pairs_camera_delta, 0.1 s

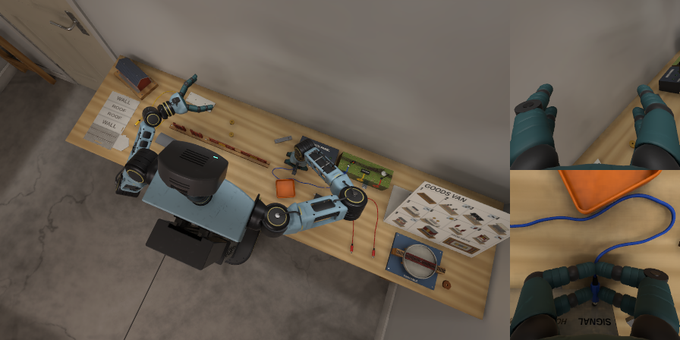R 203 -28 1325, -1 28 96, -93 -36 9, 0, tips 19 -5 108, 19 6 108, -19 11 108, -19 -10 108. L -218 -315 1105, 86 -48 20, 46 88 14, 112, tips 19 66 131, 19 -66 131, -19 -66 131, -19 66 131. Base. Camera 1294, 1 -25 -97

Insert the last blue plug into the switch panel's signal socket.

R: position x=+4 y=-7 z=+1 rotation rx=+0.0 ry=+0.1 rz=+0.0 grip=+1 thumb thumb_x=+0 thumb_y=+8 thumb_z=-7 index index_x=+0 index_y=-13 index_z=-11 middle middle_x=+0 middle_y=-15 middle_z=-12 ring ring_x=+0 ring_y=+15 ring_z=-12 | L: position x=+0 y=+0 z=+0 | base forward=+0 left=+0 turn_left=+0.0
